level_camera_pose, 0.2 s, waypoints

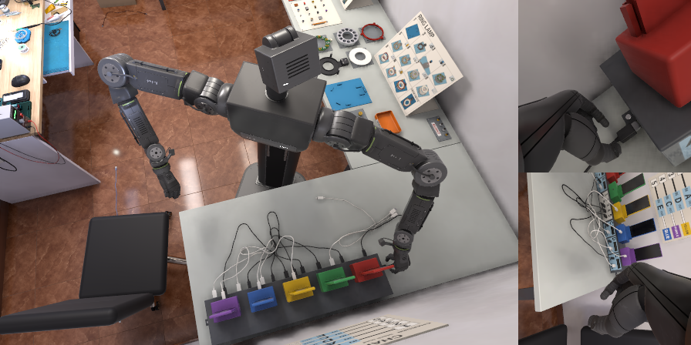R -364 1136 373, -29 90 -32, 74 0 -67, 15, tips 13 20 105, 13 59 105, 6 37 62, -8 34 55, -18 33 50. L 531 1285 109, -10 99 -3, -28 0 96, 16, tips 13 -19 105, 13 -59 106, 6 -37 62, -8 -34 55, -18 -33 50. Base. Camera 2103, -1 93 38, 100 1 0
R409784343471590468574500433015t500500500i500500500m500500500r500500500l500500500 L633821277490599497472500596016t500500500i500500500m500500500r500500500l500500500 B500500500

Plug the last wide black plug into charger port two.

R409784343471590468573499432015t500500499m500500499l500500499 L631825277491600498473499596016
